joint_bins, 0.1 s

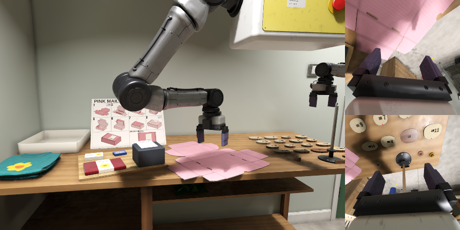R joints -3 56 -3 109 56 -96 17, 378 -470 259, 0 0 -100, 0 -100 0, 94. L joints 1 42 -61 128 23 -88 23, 190 161 134, -4 -6 -100, -70 -71 7, 94. Torso joints 553. Base. Camera -626 418 366, 98 -11 -15, -11 -99 1

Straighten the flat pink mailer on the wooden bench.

128 128 128 128 128 128 128 255 118 136 134 134 123 131 111 255 128 128 128 128
